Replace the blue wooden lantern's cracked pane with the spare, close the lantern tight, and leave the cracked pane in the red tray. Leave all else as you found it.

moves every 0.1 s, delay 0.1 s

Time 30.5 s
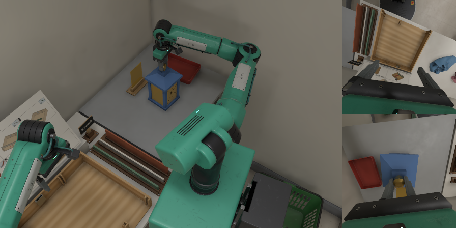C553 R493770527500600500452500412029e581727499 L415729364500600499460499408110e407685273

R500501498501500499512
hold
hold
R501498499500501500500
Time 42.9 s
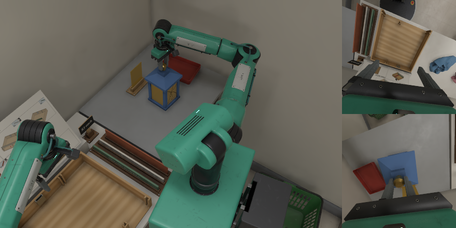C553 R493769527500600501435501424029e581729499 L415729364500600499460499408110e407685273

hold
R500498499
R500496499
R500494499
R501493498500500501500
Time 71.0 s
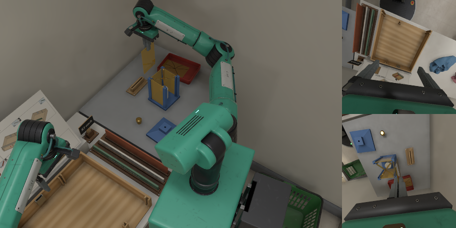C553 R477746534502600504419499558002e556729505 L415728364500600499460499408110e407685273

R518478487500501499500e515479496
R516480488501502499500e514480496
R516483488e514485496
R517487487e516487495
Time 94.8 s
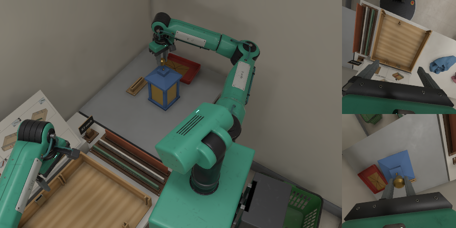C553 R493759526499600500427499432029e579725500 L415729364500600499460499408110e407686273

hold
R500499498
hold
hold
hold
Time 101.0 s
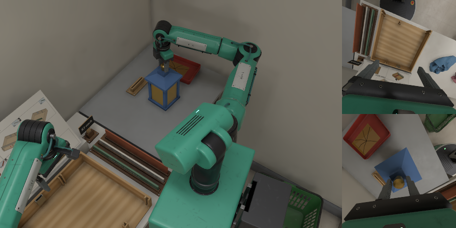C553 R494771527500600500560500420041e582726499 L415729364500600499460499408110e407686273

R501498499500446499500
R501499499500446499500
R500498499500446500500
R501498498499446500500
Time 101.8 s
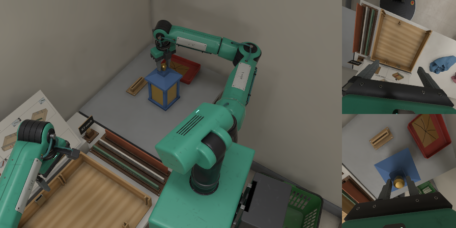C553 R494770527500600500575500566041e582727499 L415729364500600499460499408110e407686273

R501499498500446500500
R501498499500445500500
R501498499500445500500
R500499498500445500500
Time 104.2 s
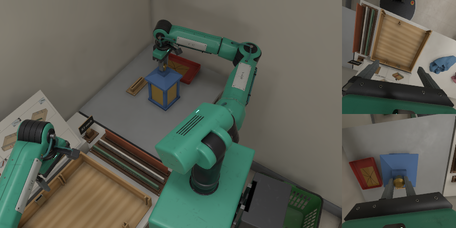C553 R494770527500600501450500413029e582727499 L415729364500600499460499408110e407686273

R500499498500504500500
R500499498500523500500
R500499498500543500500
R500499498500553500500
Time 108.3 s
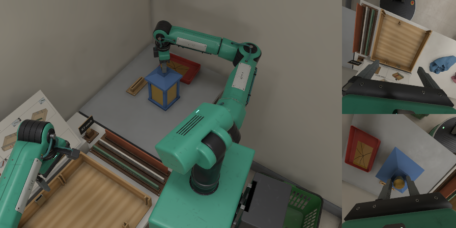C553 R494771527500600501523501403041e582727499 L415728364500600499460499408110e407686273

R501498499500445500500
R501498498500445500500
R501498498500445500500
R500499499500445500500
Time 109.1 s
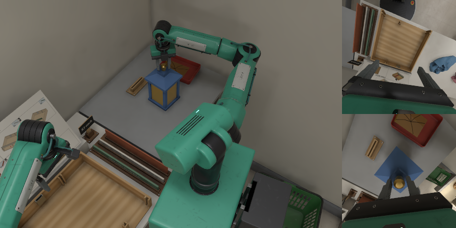C553 R493771527501600500595499530041e581727499 L415729364500600499460499408110e407686273

R501498498500446500500
R501499498500446500500
R500499499500446500500
R500498499500445500500
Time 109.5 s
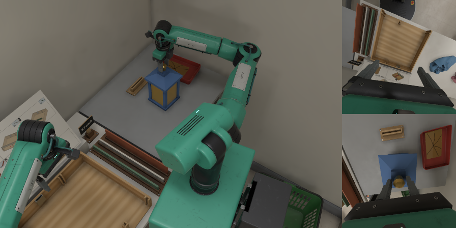C553 R494770527500600500543500590041e582727499 L415728364500600499460499408110e407686273

R500498499500445499500
R501498498500445499500
R501499498500445500500
R501499499499445500500
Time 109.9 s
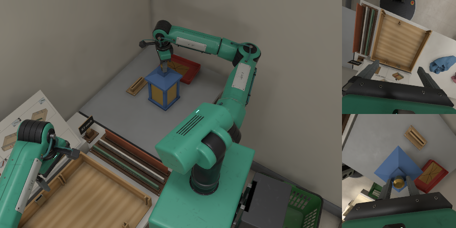C553 R493770527500600501464499593041e581727499 L415729364500600499460499408110e407686273

R501499499499445499500
R500499498500445500500
R500498498500446500500
R501497499500446500500
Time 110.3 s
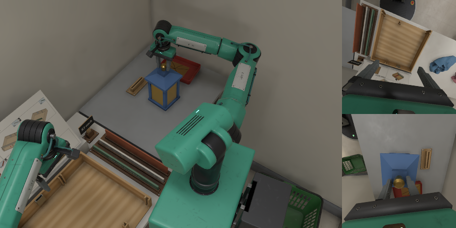C553 R493770527500600500407500536041e582727499 L415729364500600499460499408110e407686273

R501498499500445500500
R501499499500445499500
R500499498500446499500
R500499498500446500500
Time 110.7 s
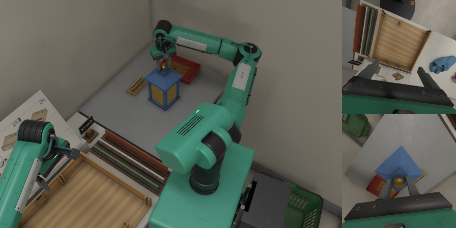C553 R494770527500600501410500456041e582727499 L415728364500600499460499408110e407686273

R501498499500458500500
R501498499500480500500
R500499498500495500500
R500499498
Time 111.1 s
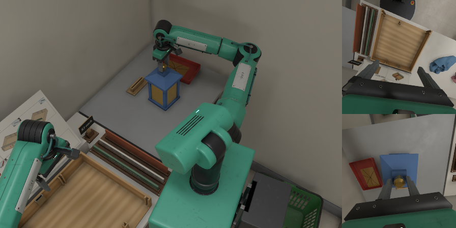C553 R494770527500600500449500414041e582727499 L415729364500600499460499408110e407686273

R501499499500500500460
R501498499
hold
hold
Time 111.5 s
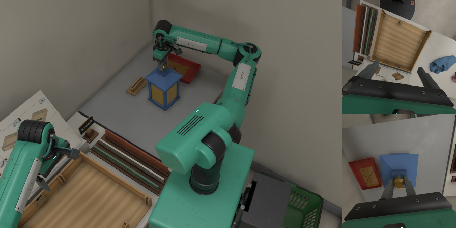C553 R494770527500600500450500413029e582727499 L415729364500600499460499408110e407686273

R501498499500504500500
R501498499500523500500
R501498498501543500500
R501499498501552500500
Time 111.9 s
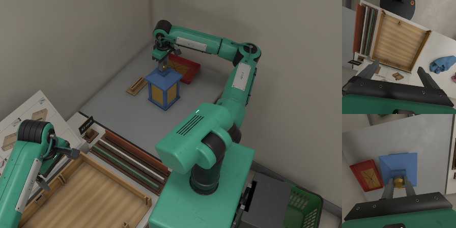C553 R494770527500600500438500422029e582727499 L415729364500600499460499408110e407686273

R500499499501554500500
R500499498501555500500
R500499498501555500500
R501499499501554500500
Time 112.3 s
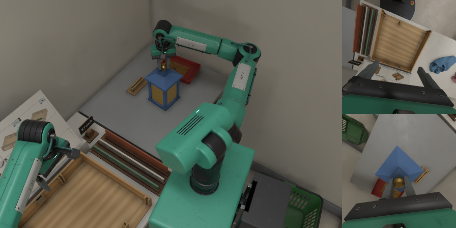C553 R494770527500600500400500491029e581727499 L415728364500600499460499408110e407686273

R501499499501555501500
R500499498501555501500
R500499498501554500500
R500500499501554501500
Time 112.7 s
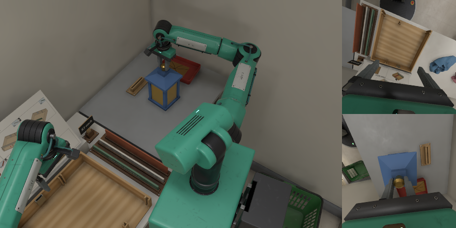C553 R494770527500600500426500567029e581727499 L415729364500600499460499408110e407686273

R500500499501555501500
R500500499501555500500
R500500499501555500500
R500500499501555500500
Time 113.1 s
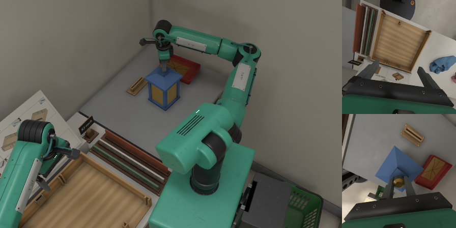C553 R494770527500600500498500600029e581728499 L415728364500600499460499408110e407686273

R500500499501555500500
R500500499502555500500
R500500499502555500500
R500500499501554500500
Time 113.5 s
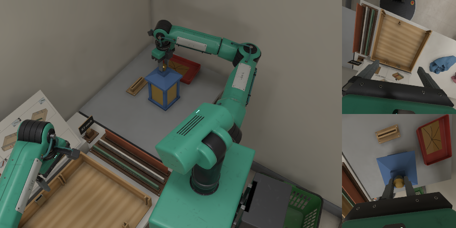C553 R494770527500600500572500569029e581727499 L415729364500600499460499408110e407686273

R500501499501554500500
R500501499501554500500
R500501499501554500500
R500501499501555500500
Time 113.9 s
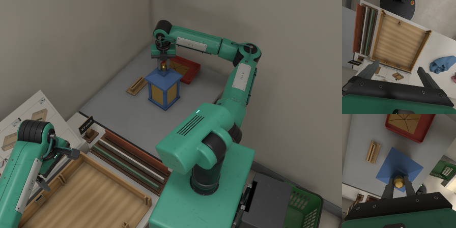C553 R494770527500600500600500495029e582727499 L415728364500600499460499408110e407686273

R500501499501555500500
R500501499501554500500
R500501499501555500500
R500501499501555500500
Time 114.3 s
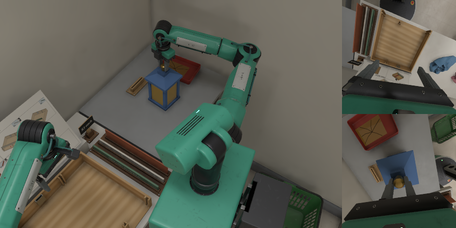C553 R494770527500600500564500423029e581728499 L415729364500600499460499408110e407686273

R500501499501550500500
R500501499501532500500
hold
R501501498501502500500
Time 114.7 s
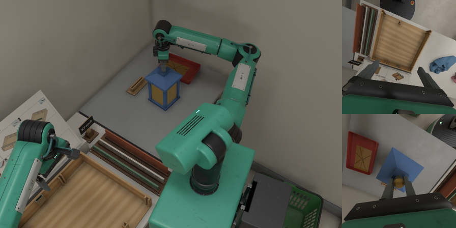C553 R494770527500600500501500400029e581728499 L415729364500600499460499408110e407686273

hold
hold
R500501499501499500512
hold
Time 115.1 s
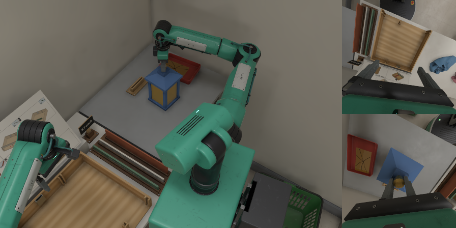C553 R494770527500600500499500400029e581728499 L415729364500600499460499408110e407686273

hold
hold
R501499498500496500500
R501499498500477500500
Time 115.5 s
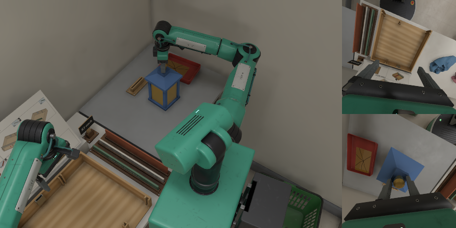C553 R493771527500600501500501400041e581728499 L415729364500600499460499408110e407686273

R501498498500457500500
R501498499500447500500
R501499499500445500500
R501499499500446500500
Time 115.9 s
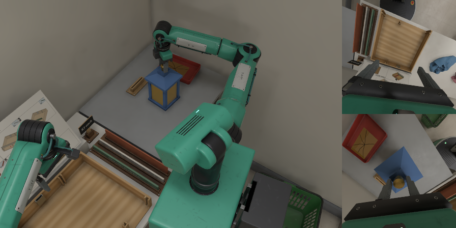C553 R493771527500600500551500414041e582728499 L415728364500600499460499408110e407686273

R501498498500446500500
R501498498500445500500
R500498499500445499500
R500498499500446499500
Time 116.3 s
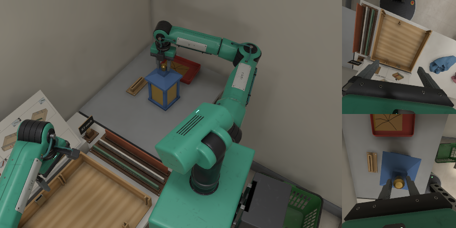C553 R494771527500600500598500479041e582727499 L415729364500600499460499408110e407686273

R500498498500445500500
R501499498500446500500
R501499499500445500500
R501499499500445500500
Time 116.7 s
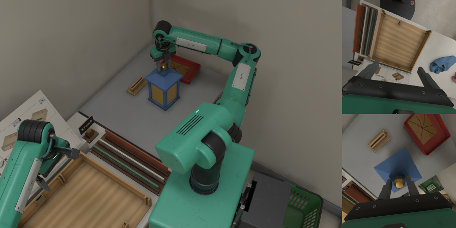C553 R493771527500600501582499557041e582728499 L415729364500600499460499408110e407686273

R501498499500445500500
R501498498500446500500
R500498498500446499500
R500498498500445499500
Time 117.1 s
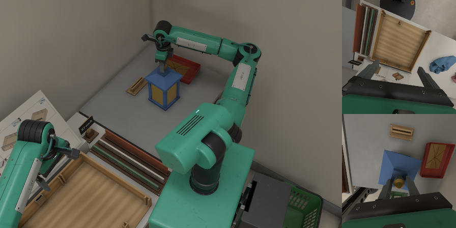C553 R494771527500600501514499599041e582727499 L415729364500600499460499408110e407686273

R500499499499445500500
R501499499499446500500
R501498499500445500500
R501498498500445500500
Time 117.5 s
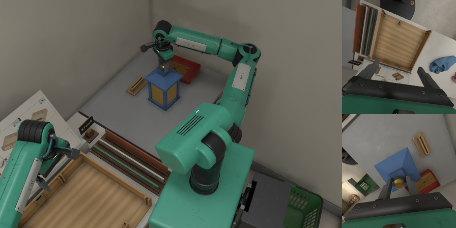C553 R493771527500600500437500578041e581728499 L415729364500600499460499408110e407686273

R501499498500446500500
R501499499500445499500
R501498499500445499500
R500499498500446500500
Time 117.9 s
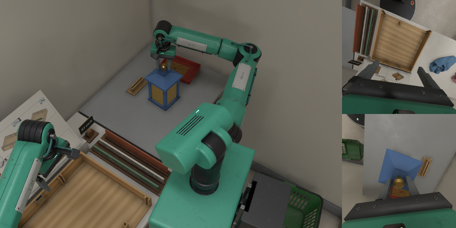C553 R494770527500600501400500506041e582728499 L415729364500600499460499408110e407686273

R500499498500446500500
R501498499500446499500
R501498499500449499500
R501499499500469500500
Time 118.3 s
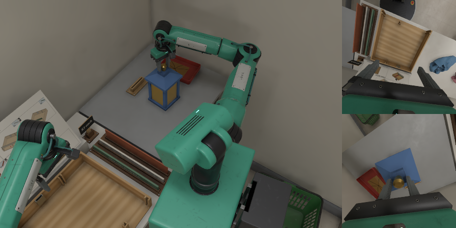C553 R493770527500600501428501431041e582728499 L415729364500600499460499408110e407686273

R500499498500488500500
R501498498
hold
R501498499500501500460
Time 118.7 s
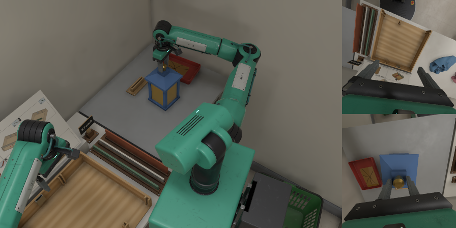C553 R493770527500600501450501413041e581728499 L415729364500600499460499408110e407686273

R500499499
hold
hold
R500499498500504500500
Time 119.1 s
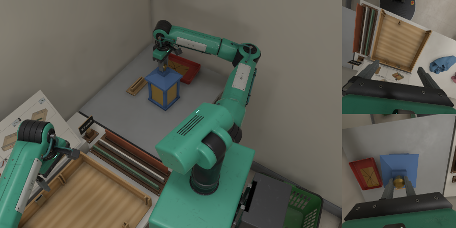C553 R494770527500600500450501414029e581728499 L415728364500600499460499408110e407686273

R500499498500523500500
R500499499500543501500
R500499499501552501500
R500500499501554501500
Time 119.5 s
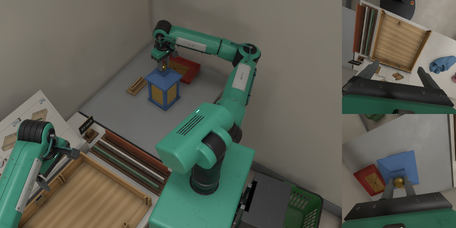C553 R494770527500600500424500435029e581728499 L415729364500600499460499408110e407686273

R501500499501555501500
R501500499501554500500
R500500499501555500500
R500500499501554501500
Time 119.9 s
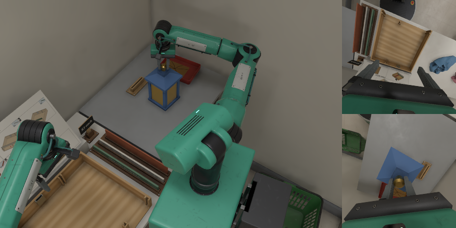C553 R493770527500600500401500511029e581728499 L415729364500600499460499408110e407686273

R501500499501555501500
R501500499501554500500
R501500499501554500500
R500501499501555500500
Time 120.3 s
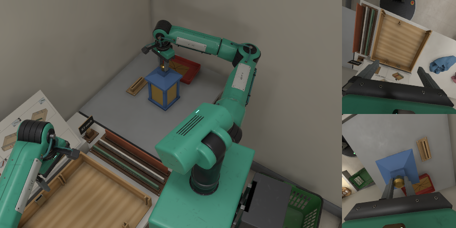C553 R493770527500600500440500580029e581728499 L415729364500600499460499408110e407686273

R500501499501555500500
R501501499501554500500
R501501499501555500500
R501501499502555500500
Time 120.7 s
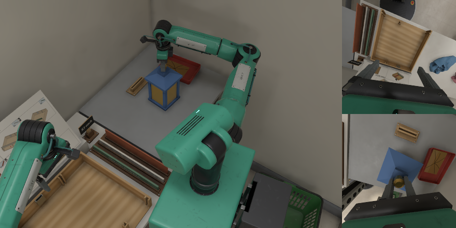C553 R493770527500600499518501598029e581728499 L415728364500600499460499408110e407686273

R501501499502554500500
R501501499501555500500
R501501499501555500500
R501501498501555500500
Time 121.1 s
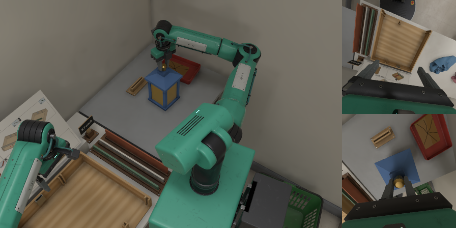C553 R493770527500600500584500554029e581728499 L415729364500600499460499408110e407686273

R501502498501554500500
R501502499501554500500
R501502498500554500500
R501502498500554500500
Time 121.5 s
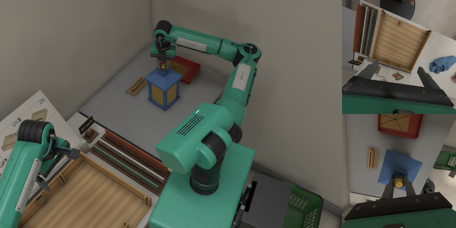C553 R493770527500600500597500474029e582728499 L415729364500600499460499408110e407686273

R500502498500554500500
R500502499501554500500
R501502499501555500500
R501502499501551500500
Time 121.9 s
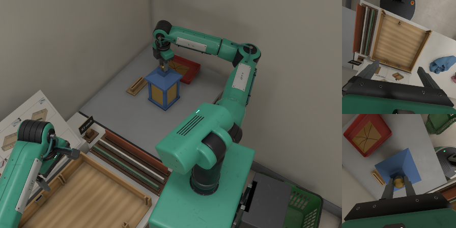C553 R493770527500600500548500412029e581728499 L415728364500600499460499408110e407686273

R500502499501531500500
R500502499501511500500
hold
hold
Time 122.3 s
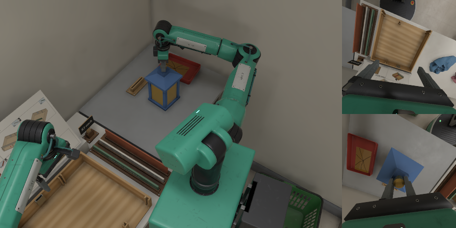C553 R493770527500600500500500400029e581728499 L415728364500600499460499408110e407686273

R501502499501500500512
hold
hold
hold
hold
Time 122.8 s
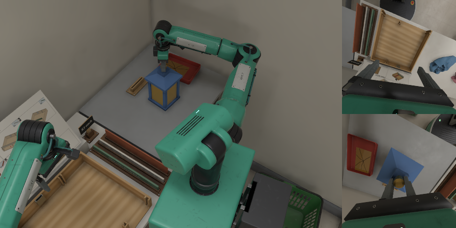C553 R493770527500600500500500400029e581728499 L415729364500600499460499408110e407686273

hold
R501498498500487500500
R501498498500466500500
R500498498500451500500
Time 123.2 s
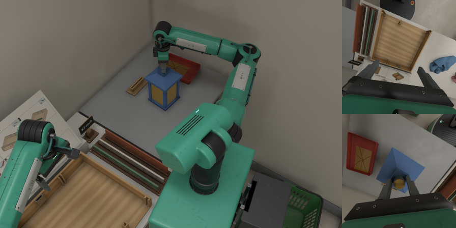C553 R494771527500600500507500400041e582728499 L415729364500600499460499408110e407686273

R500498498500447500500
R501498499500446500500
R501498499500446500500
R501499498500446500500
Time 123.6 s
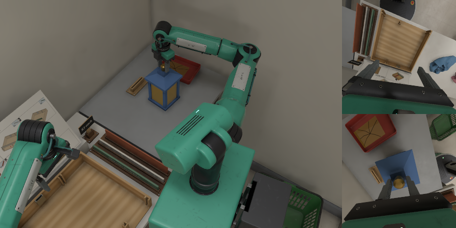C553 R493771527500600500574500433041e582728499 L415729364500600499460499408110e407686273

R501499498500445500500
R501498499500445499500
R500498499500446499500
R500499499500446500500
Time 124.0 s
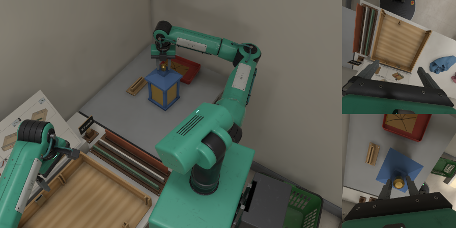C553 R494771527500600500600500509041e581728499 L415728364500600499460499408110e407686273

R501499498500447500500
R501499498500446500500
R501498498500445500500
R501498499500446500500
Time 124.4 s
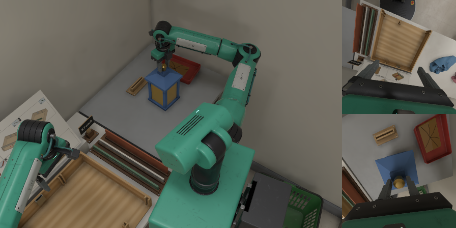C553 R493771527500600501562499578041e581728499 L415729364500600499460499408110e407686273

R501498499500447500500
R500499499500447500500
R500498498500446499500
R501498498500458499500
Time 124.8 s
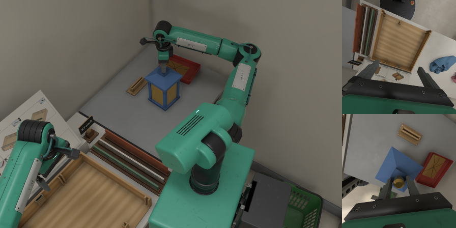C553 R493771527500600501476499597041e581728499 L415729364500600499460499408110e407686273

R501498499500480500500
R501499499
hold
hold
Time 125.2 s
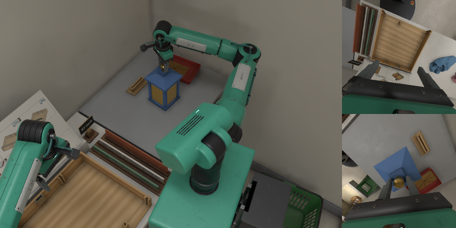C553 R493771527500600501450499586041e582728499 L415729364500600499460499408110e407686273

R500499498500500500460
hold
R501498499
hold
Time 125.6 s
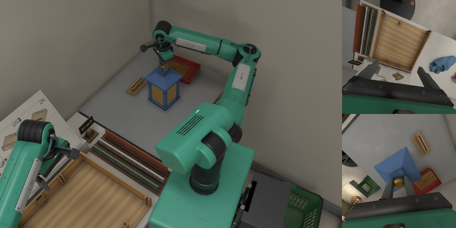C553 R493771527500600501450499586029e581728499 L415729364500600499460499408110e407686273

R501498499500503500500
R501499499500516500500
R501499499500531500500
R501500498500537500500
